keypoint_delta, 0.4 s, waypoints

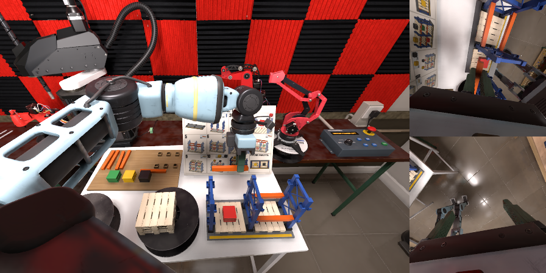R 472 287 -59, 1 100 0, 89 -1 -45, 110. L 110 402 332, 1 96 -27, 1 -27 -96, 12. Base. Head 27 40. Camera 600, 0 64 77, 100 0 0

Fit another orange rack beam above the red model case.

R499500500 L503573494501500504501498496
